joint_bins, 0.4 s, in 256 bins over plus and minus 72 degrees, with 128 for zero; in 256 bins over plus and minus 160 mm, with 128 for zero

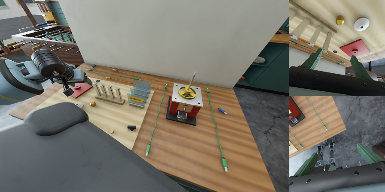R joints 147 54 -86 107 -57 115 -120, 378 -281 405, -1 1 -100, 0 -100 -1, 110. L joints 145 112 -115 132 -123 86 58, 351 558 169, 43 34 -84, -62 78 0, 80. Torso joints 452. Base. Head 32 45. Camera 155 43 520, 60 37 -71, 53 -85 0

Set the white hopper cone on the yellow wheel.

128 128 128 128 128 128 128 255 122 151 120 126 114 113 118 185 128 128 128 128 128 128
